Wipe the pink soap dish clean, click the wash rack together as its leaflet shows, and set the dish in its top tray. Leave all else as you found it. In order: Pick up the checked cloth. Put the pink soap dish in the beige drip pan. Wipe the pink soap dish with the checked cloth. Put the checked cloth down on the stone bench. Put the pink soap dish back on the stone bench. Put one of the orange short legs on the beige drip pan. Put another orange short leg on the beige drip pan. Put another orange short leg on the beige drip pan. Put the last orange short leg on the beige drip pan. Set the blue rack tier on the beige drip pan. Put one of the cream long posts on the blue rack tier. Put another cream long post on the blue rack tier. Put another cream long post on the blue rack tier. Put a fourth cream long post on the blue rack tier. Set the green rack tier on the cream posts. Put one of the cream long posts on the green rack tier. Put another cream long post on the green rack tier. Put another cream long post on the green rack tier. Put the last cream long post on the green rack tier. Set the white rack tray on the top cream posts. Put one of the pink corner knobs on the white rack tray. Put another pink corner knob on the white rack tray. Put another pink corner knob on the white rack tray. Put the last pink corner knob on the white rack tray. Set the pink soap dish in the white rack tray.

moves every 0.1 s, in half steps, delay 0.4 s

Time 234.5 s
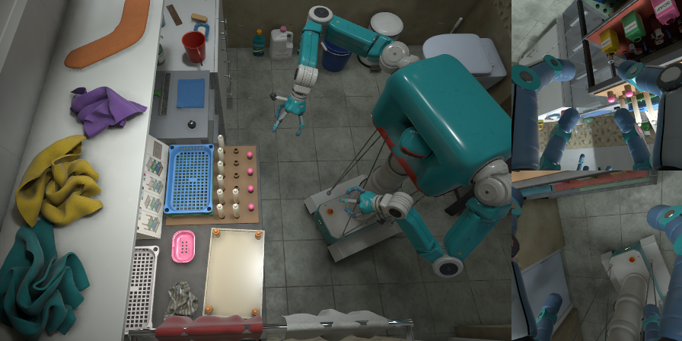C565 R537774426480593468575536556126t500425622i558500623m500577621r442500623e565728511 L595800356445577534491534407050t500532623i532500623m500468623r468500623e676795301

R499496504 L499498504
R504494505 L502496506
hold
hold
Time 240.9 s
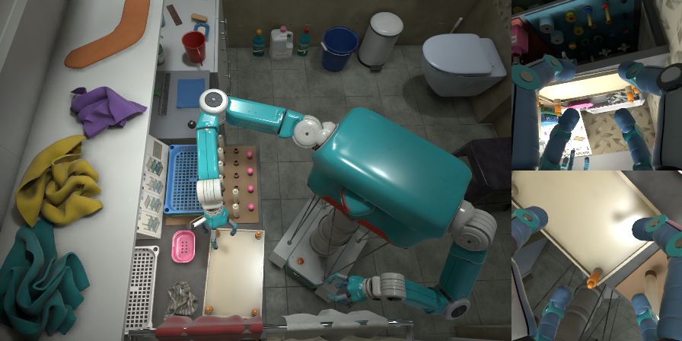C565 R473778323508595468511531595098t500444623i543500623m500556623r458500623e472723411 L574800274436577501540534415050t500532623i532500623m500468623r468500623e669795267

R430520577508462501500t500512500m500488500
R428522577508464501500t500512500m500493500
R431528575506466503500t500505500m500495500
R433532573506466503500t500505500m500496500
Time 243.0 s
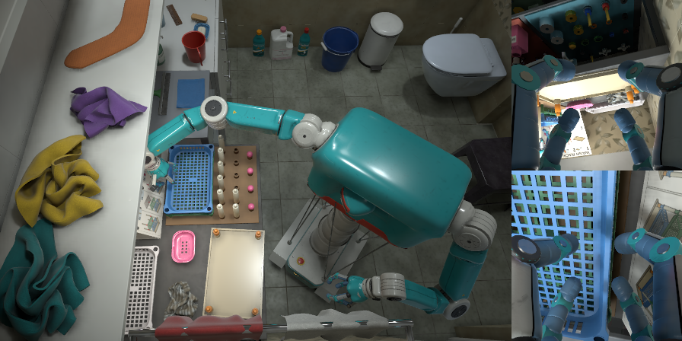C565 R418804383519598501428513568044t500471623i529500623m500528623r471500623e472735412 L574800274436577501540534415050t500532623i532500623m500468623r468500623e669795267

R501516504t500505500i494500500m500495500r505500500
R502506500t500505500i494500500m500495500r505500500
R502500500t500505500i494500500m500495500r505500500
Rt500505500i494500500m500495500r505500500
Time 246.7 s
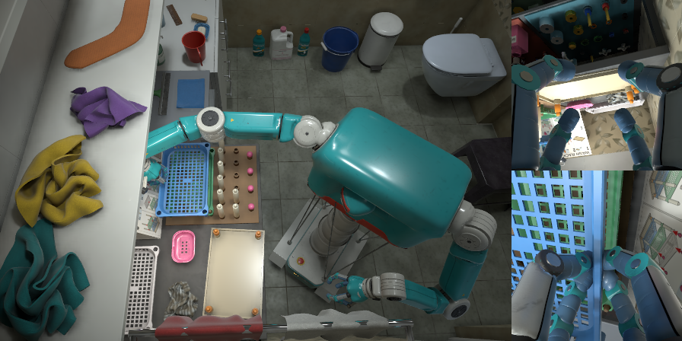C565 R416791373528596501430519568003t500491622i508500623m500508622r490500622e469733399 L574800274436577501540534415050t500532623i532500623m500468623r468500623e669795267

R548488408498502500500
R554494409
R556496407500502500500
R554496407
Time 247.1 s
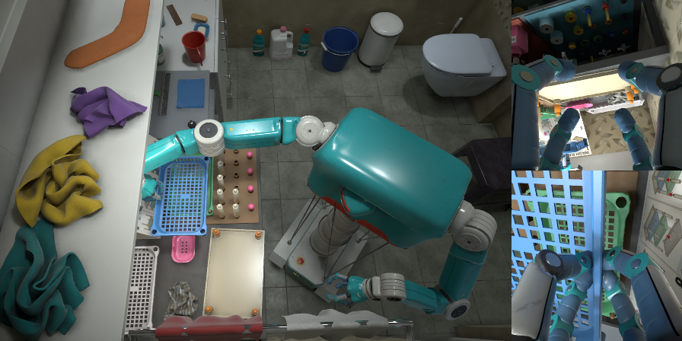C565 R419781353528596501431520569003t500491622i508500623m500508622r490500622e469729384 L574800274436577501540534415050t500532623i532500623m500468623r468500623e669795267

R554496407498502498500
R554496409498504498500
R559504412
R564516420
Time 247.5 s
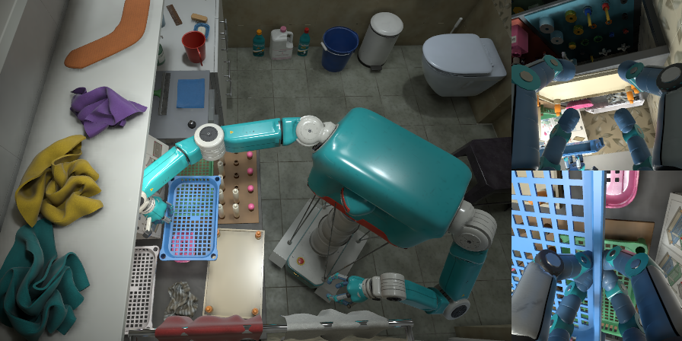C565 R430781332528596500432520570003t500491622i508500623m500508622r490500622e469730381 L574800274436577501540534415050t500532623i532500623m500468623r468500623e669795267

R568534435498502500500
R574548450
R574558460
R574562466500502500500
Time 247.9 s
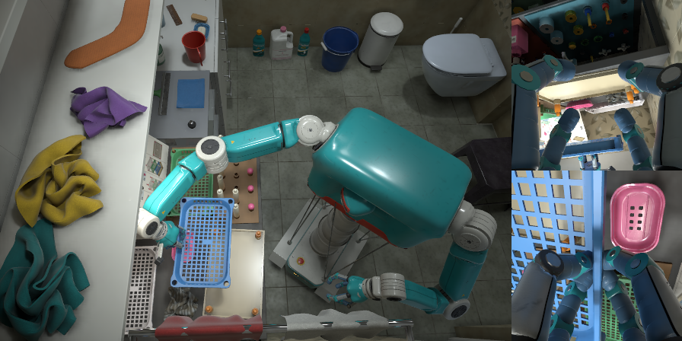C565 R442782312528596499433521572003t500491622i508500623m500508622r490500622e471732370 L574800274436577501540534415050t500532623i532500623m500468623r468500623e669795267

R565554473
R547538481t500529475r539500457
R526520490498500498500
R508504497
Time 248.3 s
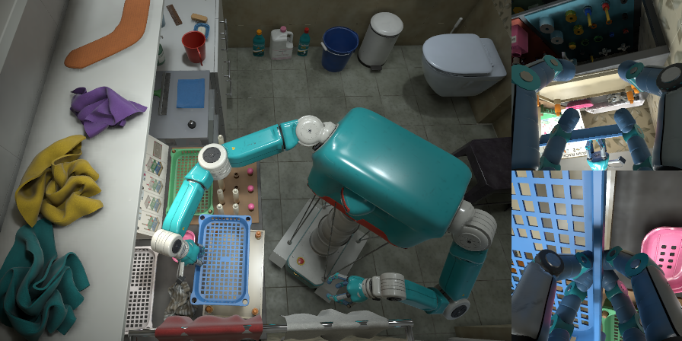C565 R456792301528596498434521572003t500491622i508500623m500508622r490500622e473738367 L574800274436577501540534415050t500532623i532500623m500468623r468500623e669795267

hold
hold
hold
hold
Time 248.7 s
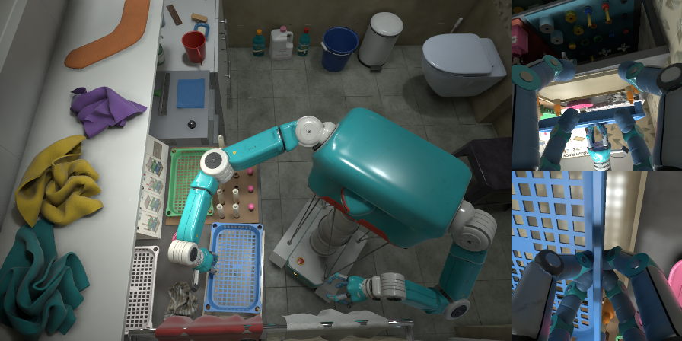C565 R466802296528596497435521573003t500491622i508500623m500508622r490500622e474744366 L574800274436577501540534415050t500532623i532500623m500468623r468500623e669795267

R499496504
hold
hold
hold
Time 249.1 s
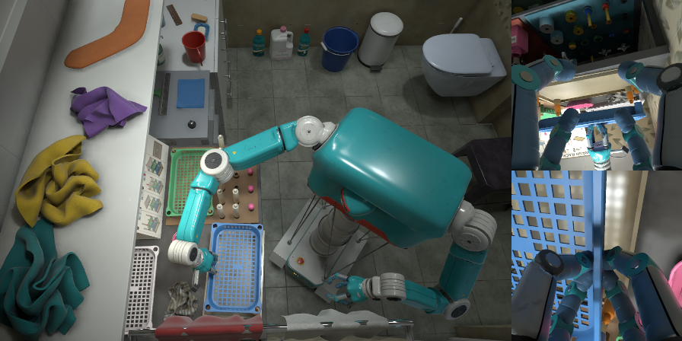C565 R466802296529596497435522572003t500491622i508500623m500508622r490500622e474744366 L574800274436577501540534415050t500532623i532500623m500468623r468500623e669795267

R496506497502502500500
R493516495504504501500
R495520495
R498518500
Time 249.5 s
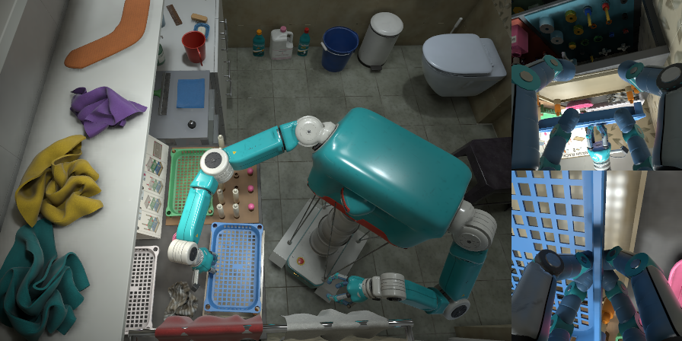C565 R466802297529596497435522573003t500491622i508500623m500508622r490500622e474744366 L574800274436577501540534415050t500532623i532500623m500468623r468500623e669795267

R502518502
R502516502
R502514500
R500512500
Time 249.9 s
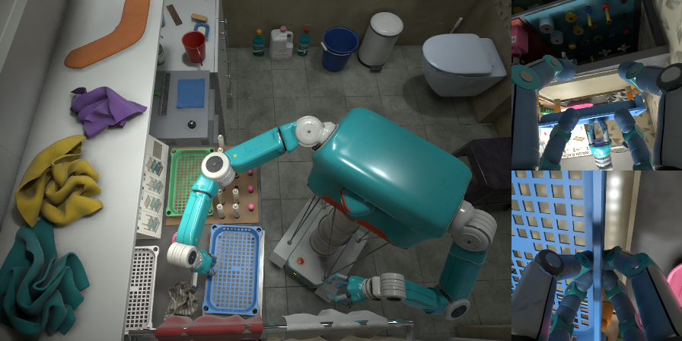C565 R465806296528596499436520574003t500491622i508500623m500508622r490500622e475745363 L574800274436577501540534415050t500532623i532500623m500468623r468500623e669795267

R500508502
hold
hold
hold
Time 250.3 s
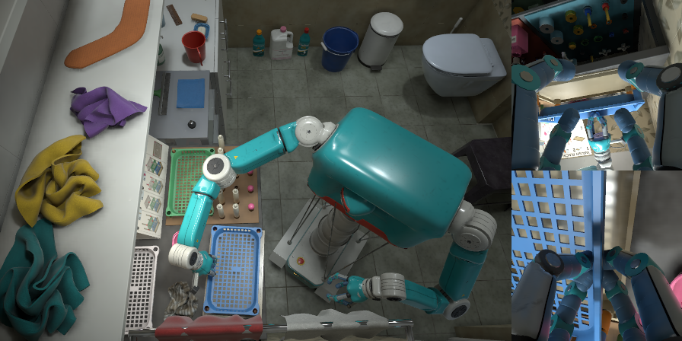C565 R465810296528596499436520574003t500491622i508500623m500508622r490500622e476747363 L574800274436577501540534415050t500532623i532500623m500468623r468500623e669795267

R502502502
R502506502
hold
hold
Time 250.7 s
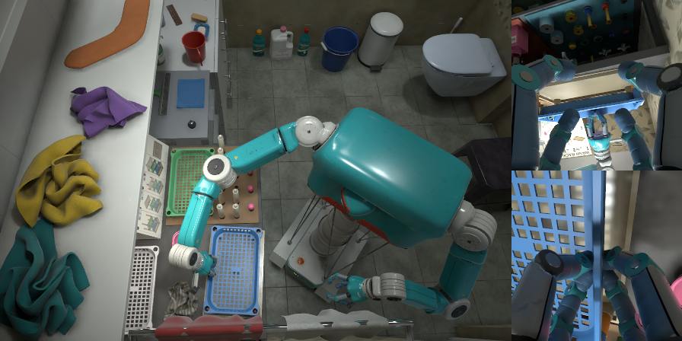C565 R465810296528596498436520574003t500491622i508500623m500508622r490500622e476747363 L574800274436577501540534415050t500532623i532500623m500468623r468500623e669795267

hold
R502502502t500516490i475499482m500476483r525499482
R502498502t500501500i499500500m500499500r501500500
Rt500499500i501500500m500501500r499500500
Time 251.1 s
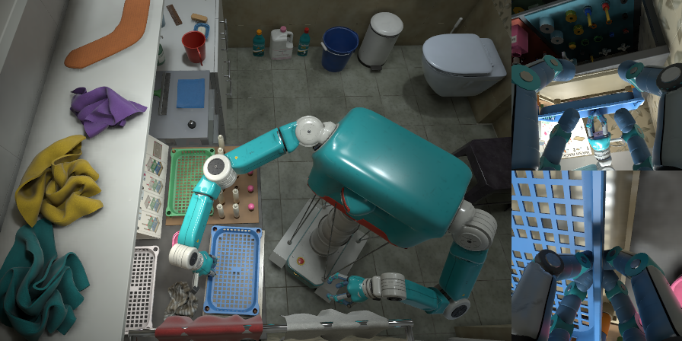C565 R465810296528596498436520574003t500491622i508500622m500508622r490500622e476747363 L574800275436577501540534415050t500532623i532500623m500468623r468500623e669795267

R502498502t500498500i502500500m500502500r497500500
Rt500497499i503500499m500503499r497500499
Rt500492500i510500500m500509500r492500500
Rt500483500i518500499m500518500r483500500
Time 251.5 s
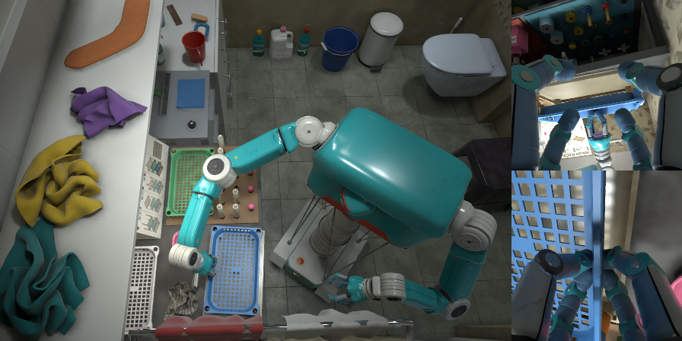C565 R465810296528596498436520574005t500490623i509500623m500509622r490500622e476747363 L574800274436577501540534415050t500532623i532500623m500468623r468500623e669795267

R500496500i516500500r486500501
Rt500493500i509500500m500509500r492500500
Rr498500500
R502496500
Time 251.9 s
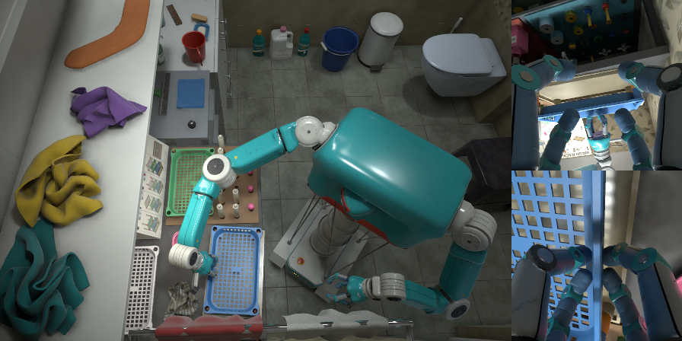C565 R465810296528596499436520574018t500483623i515500623m500515622r484500622e476747363 L574800274436577501540534415050t500532623i532500623m500468623r468500623e669795267

hold
hold
hold
R501466504t500495500i505500500m500505500r495500500
R501436510500500502500
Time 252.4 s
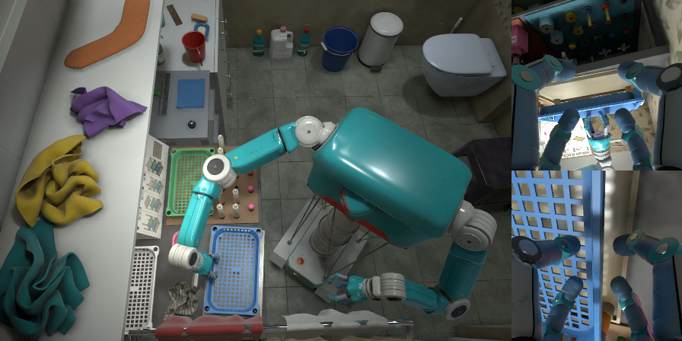C565 R465810296528596498436520574040t500473623i527500623m500527622r473500623e476747363 L574800274436577501540534415050t500532623i532500623m500468623r468500623e669795267

R504418531500502502500
R506416553500504500500
R508418572500506500500
R510428582502508500500e479454588
R511446591502508500500
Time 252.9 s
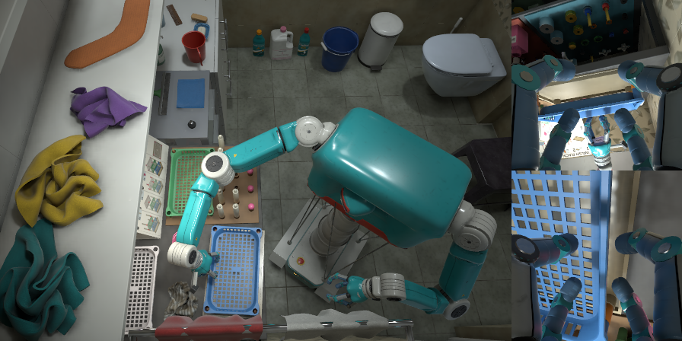C565 R465804296528596498436520574047t500470623i530500623m500530623r470500623e475744365 L574800274436577501540534415050t500532623i532500623m500468623r468500623e669795267

R510464596500508502500
R511484605500510500500
R513494607500510500500
R513498605500508500500
